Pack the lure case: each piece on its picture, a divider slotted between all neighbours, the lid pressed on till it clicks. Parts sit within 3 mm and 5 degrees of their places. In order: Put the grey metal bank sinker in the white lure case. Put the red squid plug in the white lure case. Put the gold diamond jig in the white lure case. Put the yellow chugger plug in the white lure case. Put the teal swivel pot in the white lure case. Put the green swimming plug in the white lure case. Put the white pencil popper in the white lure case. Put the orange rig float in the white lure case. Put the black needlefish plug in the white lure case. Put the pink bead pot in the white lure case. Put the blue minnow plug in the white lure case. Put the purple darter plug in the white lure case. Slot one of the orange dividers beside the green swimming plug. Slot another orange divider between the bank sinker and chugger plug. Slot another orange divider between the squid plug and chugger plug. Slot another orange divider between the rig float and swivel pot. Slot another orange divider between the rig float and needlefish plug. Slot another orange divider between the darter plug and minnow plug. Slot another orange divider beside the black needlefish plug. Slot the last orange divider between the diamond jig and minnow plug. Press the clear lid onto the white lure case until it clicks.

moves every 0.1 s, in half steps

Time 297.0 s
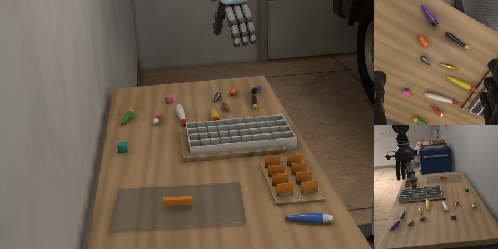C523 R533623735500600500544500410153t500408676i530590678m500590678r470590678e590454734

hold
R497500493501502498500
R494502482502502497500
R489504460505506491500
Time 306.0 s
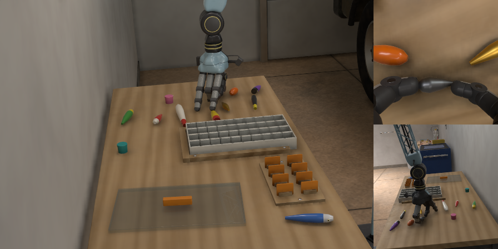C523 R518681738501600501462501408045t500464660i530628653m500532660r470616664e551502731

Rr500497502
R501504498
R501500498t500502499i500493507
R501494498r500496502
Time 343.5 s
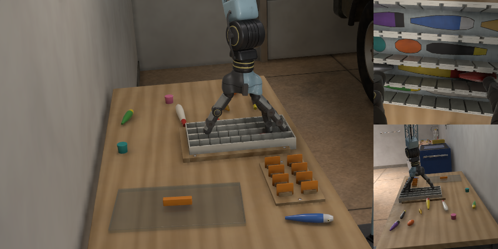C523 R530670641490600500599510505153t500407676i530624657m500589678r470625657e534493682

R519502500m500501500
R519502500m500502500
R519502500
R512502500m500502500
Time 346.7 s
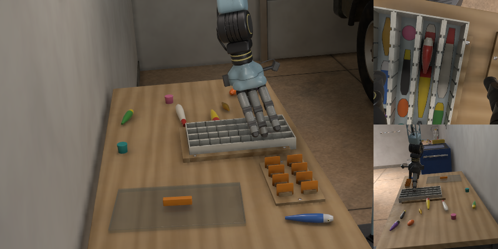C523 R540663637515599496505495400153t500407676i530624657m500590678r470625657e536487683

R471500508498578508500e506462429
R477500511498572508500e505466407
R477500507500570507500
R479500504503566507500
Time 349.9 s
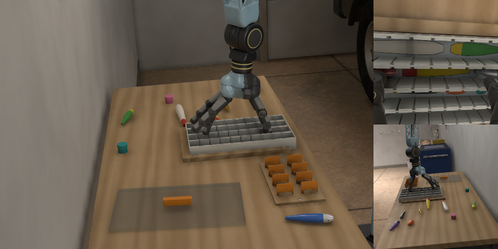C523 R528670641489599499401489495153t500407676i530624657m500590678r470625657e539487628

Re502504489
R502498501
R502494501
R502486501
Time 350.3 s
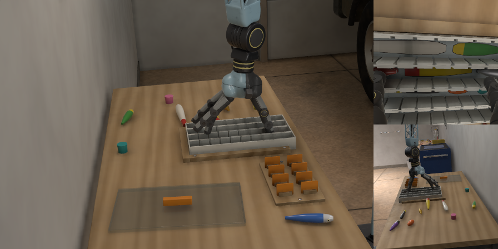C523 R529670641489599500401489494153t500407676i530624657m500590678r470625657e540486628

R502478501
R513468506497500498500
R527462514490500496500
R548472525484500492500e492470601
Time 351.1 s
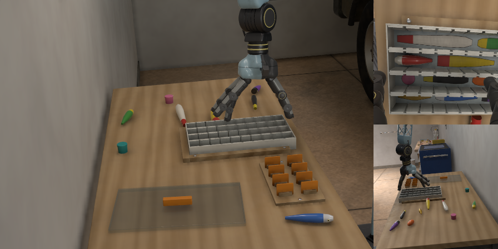C523 R547662649497598480400496495153t500407676i530624657m500590678r470625657e538480656

R554502524480500490500e494516616
R528502512490500494500e500510580
R511500505495500497500e501504540
hold
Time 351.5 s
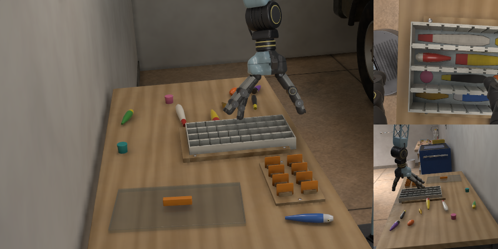C523 R554662652501596471400500495153t500407676i530624657m500590678r470625657e537482671

hold
R494498513500490500500t500501500
R487494525503478499500t500504500m500496500
R483492534504474500500t500507500m500493500
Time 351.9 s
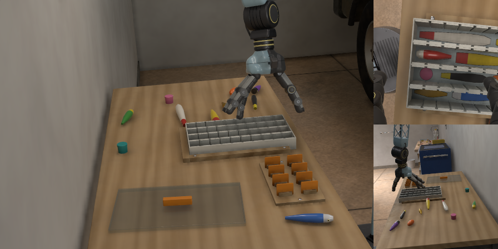C523 R553662655503596472401500488153t500409676i530624657m500589679r470625657e538481675

R482492533504474500500t500510500m500490500
R485494528504476500500t500511499m500490499
R484494530503476502500t500509499m500490499e512490538
R483494532503476502500t500507499m500490499e506490499
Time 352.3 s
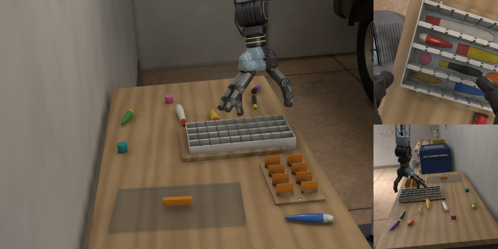C523 R550661661507597476405500470131t500421676i530624657m500576678r470625657e541478686

R483494532506474501500t500506500m500490500e499490464
R476496546508460502500t500506500m500489500e493490428
R465496568509444505500t500507500m500489500e490496414
R459496585510432506500t500508500m500488500e489502423
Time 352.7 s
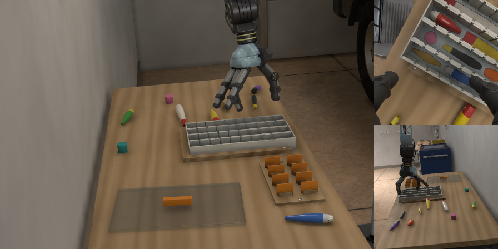C523 R545660671511598482417499444111t500428676i530624657m500563678r470625657e540477675

R454498598511422509500t500508500m500495500e491506454
R449500610512412512500t500508500m500495500e495508497
R446504615509408515500t500509500e502508543
R446508615507410516500t500506500m500499500e508506582
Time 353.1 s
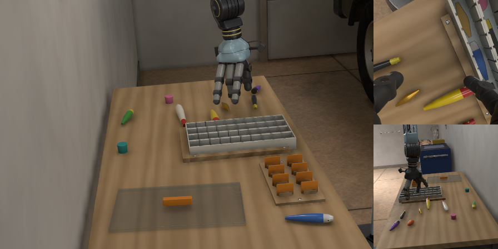C523 R534659693509599495464499407096t500437676i530624657m500556678r470625657e539478674

R450514608505416515500t500503500i500498502m500490500r500498502e513512604
R456516595503426514500t500498500i500500499m500499500r500500501
R470516568501446510500t500501500
R481510542500468507500t500501500i500501499m500502500
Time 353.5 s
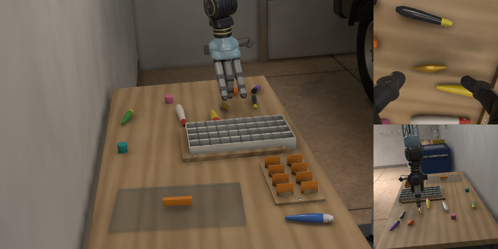C523 R525663713502600500516500401091t500439676i530622660m500552678r470625657e542481693

R491504518501486506500t500505500i500503497m500502500e506504525
R497500505501496503500i500503497r500501499
Ri500505496
Ri500503497r500502498
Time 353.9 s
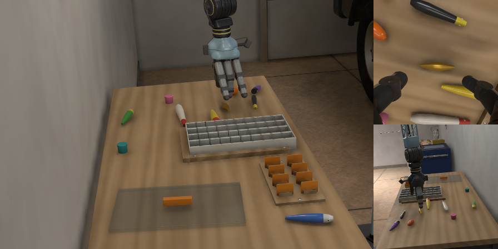C523 R524663715500600500523500403088t500442676i530621661m500554678r470623659e542481696

R500502500i500505496
R499512497i500504496
R500524496i500504497
R500542496i500501499
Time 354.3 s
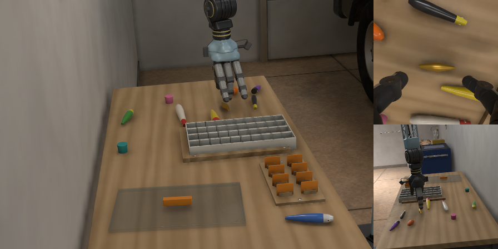C523 R524666715500600500523500403088t500443676i530625657m500554678r470623659e542484697

R502552497
R501546498
R499532497i500502498
R501524498
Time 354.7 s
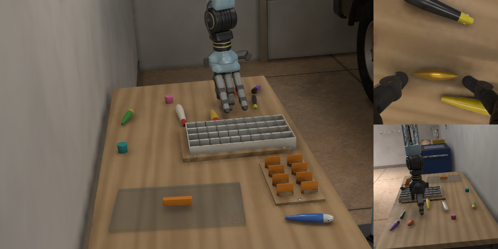C523 R524675715500600500522500403088t500443676i530623659m500554678r470623659e539492700

R501520498t500501500i500502498m500498500r500502498
R500514500
R500510500t500504500i500500499m500493500r500501499
Rt500501500i500503498m500498501r500503497
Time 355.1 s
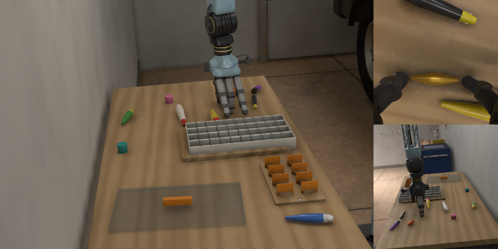C523 R524678714500600500523500403086t500444676i530621660m500553678r470622660e538495701

Rt500501500m500497501r500503497
Rt500505500i500502498m500491500r500501499
Rt500509499i500494505m500485499r500497502
Rt500510499i500492506m500483498r500493505
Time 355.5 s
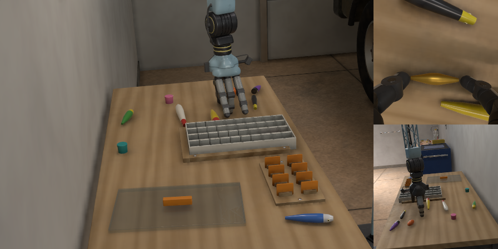C523 R524678714500600500523500403077t500447676i530622659m500548678r470619662e539495702

R501502503t500511499i500492506m500484498r500493506
Rt500510499i500492506m500486499r500495503
Rt500510499i500492505m500486499r500498501
R501500498i500492505r500497502
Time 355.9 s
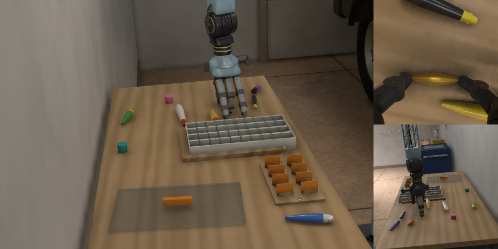C523 R524678715500600500523500403073t500450676i530611667m500546677r470610669e539495702

R500500500i500492505r500493504
Ri500492505
Ri500492505
R501502498i500492504r500495502
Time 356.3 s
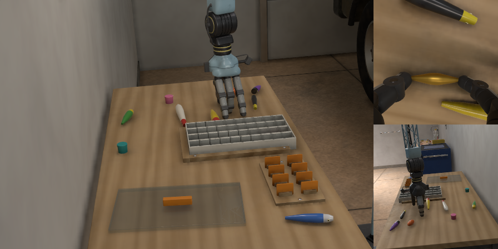C523 R524678715500600500523500403073t500450676i530602673m500546678r470603673e539495701

R501500498
R501498498r500495502
R500490500i500497501r500495502
R501480498
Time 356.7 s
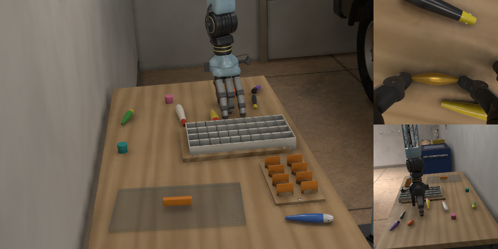C523 R524677714500600500522500403073t500450676i530596676m500546678r470597675e539494701

R504460493500496500500
R509442482500486500500
R519430458498464499500
R531432427497442498500
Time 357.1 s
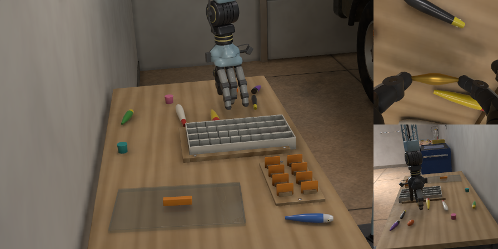C523 R526667710500600500534500406073t500450675i530594676m500546678r470595676e542484697

R542450401497422498500
R550470385495408497500
R553492380496402495500
R551504379497402493500
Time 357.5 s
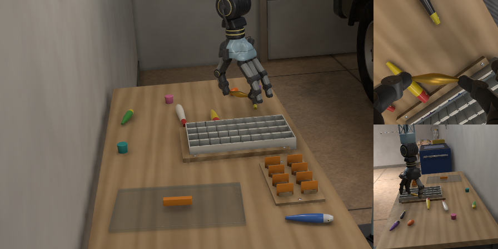C523 R536659688503600498582497443073t500450676i530594676m500546678r470595676e543475687

R549516382497408493500
R543518395499418494500
R534516425499442494500e483518428
R520510456499464497500e491512454
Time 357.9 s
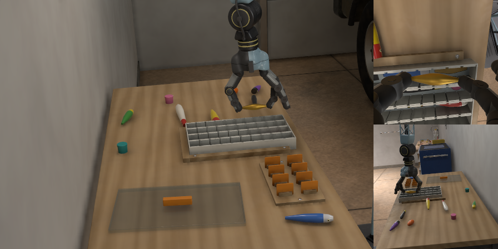C523 R545663668507600500600493497073t500450676i530594676m500546678r470595676e539478668

R511506479e495508481
Re498504492
R501500498500500500500
hold
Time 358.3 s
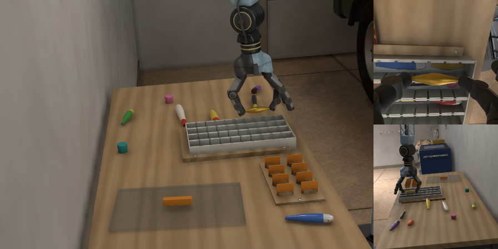C523 R546664665508600500600492505073t500450676i530594676m500546678r470595676e538479665

R500500500
R500502500
R503518499500502500500
R507536500501502498500
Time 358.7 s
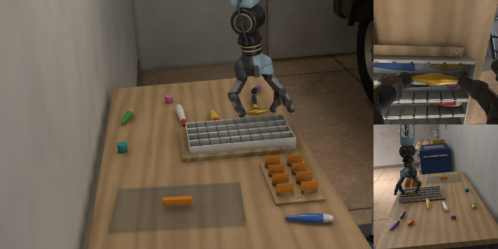C523 R547666665508600500600492504073t500450676i530594676m500546678r470595676e537480666

R506544501501502498500
R502540501e484542523
R502532501e488534528
R503524502e490528520
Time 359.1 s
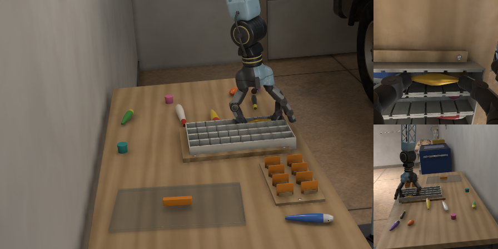C523 R547674665509600501600491504073t500450676i530594676m500546678r470595676e534489669

R500516500
R499510497
hold
R500502500
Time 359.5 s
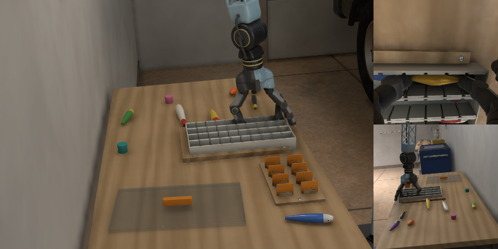C523 R547676665508600501600492504073t500450675i530594676m500546678r470595676e533492670

hold
hold
hold
R499498502
Rm500484498
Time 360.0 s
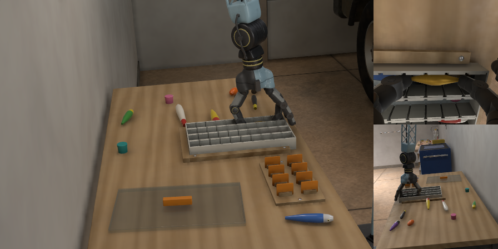C523 R547676665508600501600492504073t500450675i530594676m500546678r470595676e533492671

R500498500e501498506
Re502500508
hold
hold
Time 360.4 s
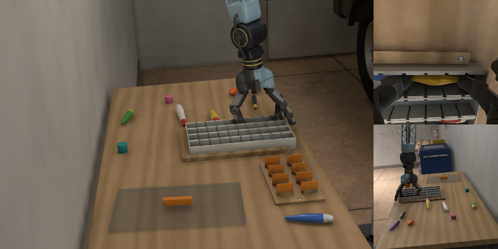C523 R547675665508600501600492504073t500450676i530594676m500546678r470595676e533492672

hold
R500486500t500514499i500502499m500477496r500502499
R502472501t500520497m500469492
R504452500t500521497i500501500m500468492r500501500
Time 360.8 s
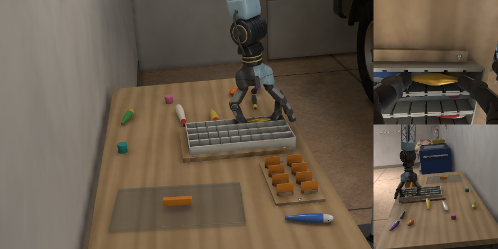C523 R547672665508600501600492504072t500450676i530596676m500545678r470596675e534489671

R510444499t500516498m500476495r500499500
R518454502t500505499m500492499r500499500
R529474502t500500499i500499500m500501501
R537490501t500499500m500501500
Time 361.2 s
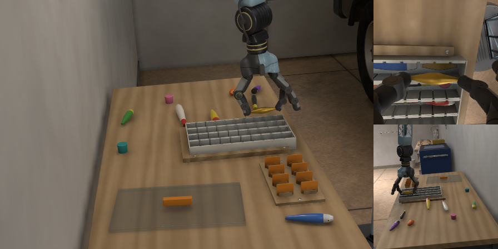C523 R552664665508600501600492504075t500448676i530595676m500546678r470595675e538480671

R539496501m500501500
R539500501t500499501m500501500
R539500501t500489501i500512494m500507500r500511495e499508532
R542500500t500481501i500517491m500514500r500519490e499510532
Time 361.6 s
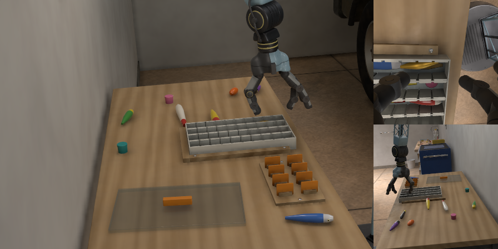C523 R560664665508600501600492504083t500444677i530601673m500550678r470601673e538481678

R539502501t500477500i500517490m500519500r500517490e501512533
R535512500t500480500i500516489m500518500r500516489e496522533
R525520501t500482499i500513490m500515500r500512491e492530528
R514522499t500487500i500510492m500513500r500509493e490530520
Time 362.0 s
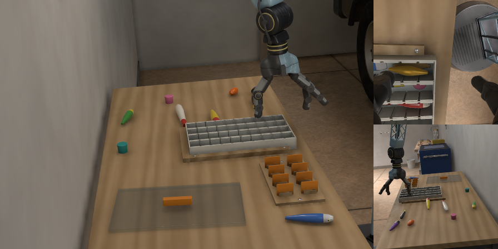C523 R566666665508600501600492504129t500419677i530620661m500571679r470621660e537485684

R506520501t500486499i500506495m500512499r500505496e492524514
R503512499t500490499m500512499e494514506
Rt500494499m500511499e498504503
Rm500510500
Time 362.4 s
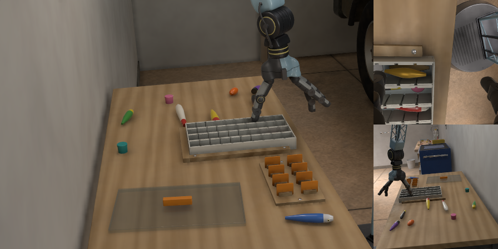C523 R567668665509600501600491504153t500408676i530624657m500586678r470625657e536489686

hold
R500502500
R502510501
R502518501
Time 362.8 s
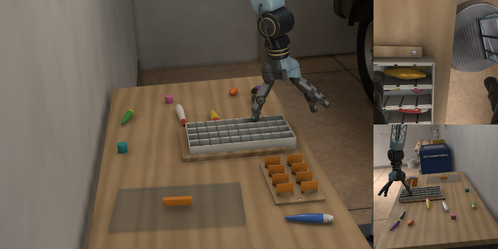C523 R567670665508600501600491504153t500407676i530624657m500591678r470625657e536490686

R502518501e495522523
R500510500e500516523
R500504500
hold
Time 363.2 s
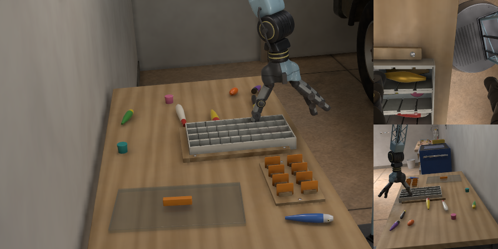C523 R567672665509600501600491504153t500407676i530624657m500591678r470625657e536493690

hold
hold
hold
R500502500
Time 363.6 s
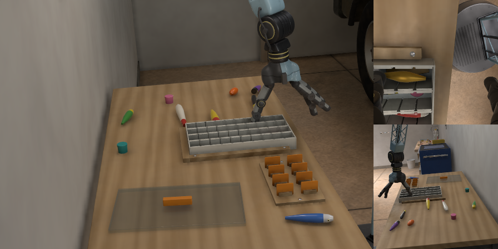C523 R567672665508600501600492504153t500407676i530624657m500591678r470625657e536493690

R500502500
hold
hold
hold
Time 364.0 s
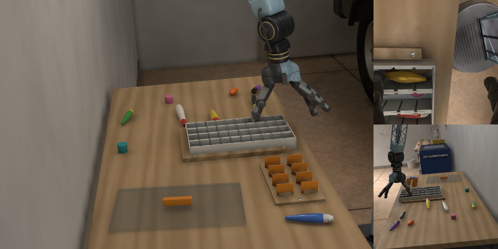C523 R567672665508600501600492504153t500407676i530624657m500591678r470625657e535493690

R500502500
hold
hold
hold
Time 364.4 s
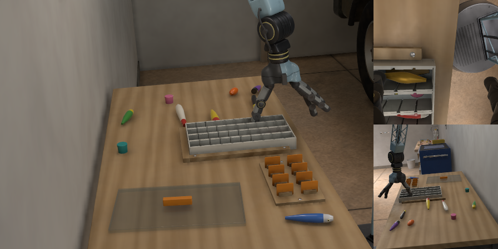C523 R567672665508600501600492504153t500407676i530624657m500591678r470625657e535494690

R500502500
hold
hold
hold
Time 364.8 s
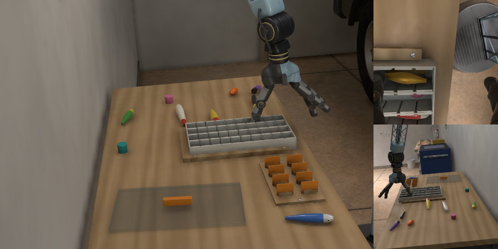C523 R567673665508600501600492504153t500407676i530624657m500591678r470625657e535494690

R500488500
R498474499
R487460499499500502500
R469452497500500504500
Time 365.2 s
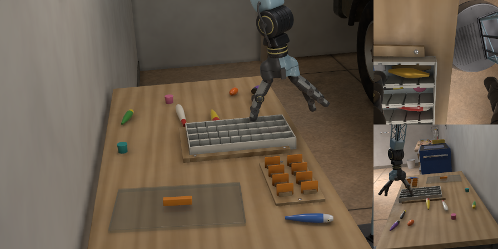C523 R565667665508600500600492504153t500407676i530624657m500591678r470625657e537488689

R435462495499500509500
R406480492499498513500
R389494490498498518500
R384500490499498521500
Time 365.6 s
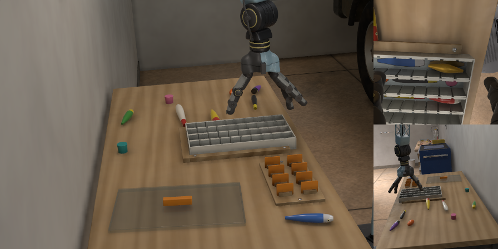C523 R545663663498600500600502505153t500407676i530624657m500591678r470625657e540480685

R401510493499498516500
R426518494499498513500
R457522497
R483520501
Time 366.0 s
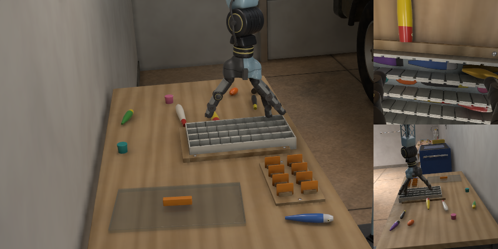C523 R532666663490600499599510506153t500407676i530624657m500591678r470624657e538484685

R496512500
hold
R503500499
hold
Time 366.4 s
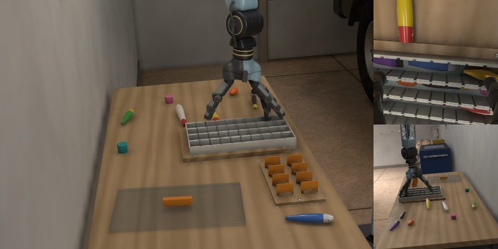C523 R532667663490599499599510506153t500407676i530624657m500591678r470624657e538485686

R502502501
R500510500
R501516498
R503516499
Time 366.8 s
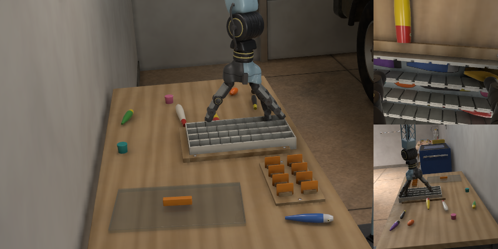C523 R532670662490599499599510506153t500407676i530624657m500591678r470624657e537487687

R500510500
R499504502
hold
hold
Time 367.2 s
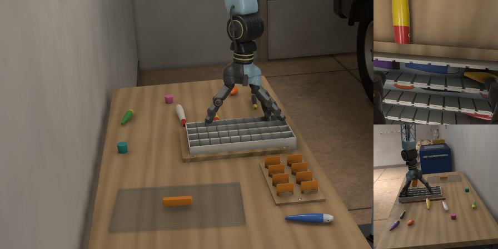C523 R532670662490600499599510506153t500407676i530624657m500591678r470625657e537489688

R500500504
R500502507
R499502509
R499502509
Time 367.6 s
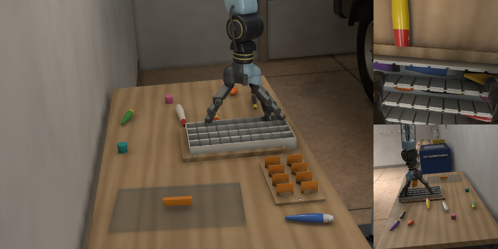C523 R532670664490600499599510506153t500407676i530624657m500591678r470624657e537489688

R499500509
R500500507m500498501
hold
Rm500498501
